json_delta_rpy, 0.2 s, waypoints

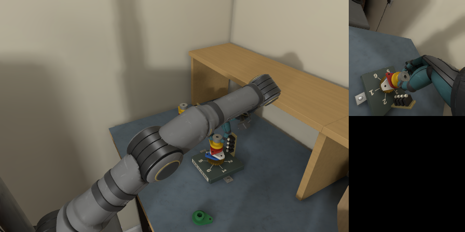R 520 120 120, 0 0 -100, -46 89 0, 22, tips 13 22 104, 20 56 105, 5 56 105. Base. Camera 166 -340 584, 35 76 -55, 89 -44 -4

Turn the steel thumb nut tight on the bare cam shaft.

{"arm": {"position": {"x": 0.0, "y": 0.7, "z": 0.6}, "rotation": {"roll": 0.0, "pitch": 0.0, "yaw": -29.7}, "grip": 0.08, "thumb": {"thumb_x": 2.1, "thumb_y": 26.8, "thumb_z": -9.9}, "index": {"index_x": -2.2, "index_y": -13.0, "index_z": -4.4}, "middle": {"middle_x": -0.3, "middle_y": -12.6, "middle_z": -5.3}}, "base": {"forward": -0.2, "left": 0.0, "turn_left": 0.0}}
